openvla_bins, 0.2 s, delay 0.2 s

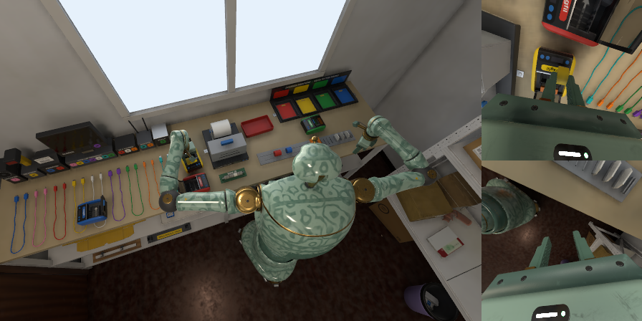R 628 -66 1229, -3 46 89, 58 -72 39, 44. L -288 -5 1234, -3 45 89, -90 38 -22, 20. Base. Camera 2043, 3 -45 -89

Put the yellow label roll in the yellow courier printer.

128 128 128 128 128 128 102 120 117 142 128 128 128 32 128 128 128
